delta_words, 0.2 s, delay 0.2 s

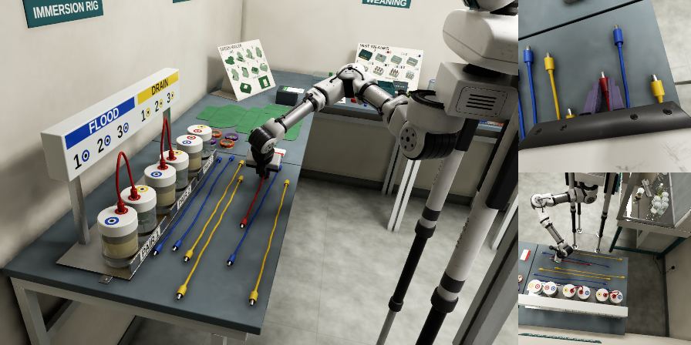R 72 647 1176, 11 82 56, 98 1 -22, 14. Camera 668, 4 48 88, 100 -8 0

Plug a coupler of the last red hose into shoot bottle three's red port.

R left 11 up 41 away 3 tipnear 1 cw 1 tipleft 11 close 14
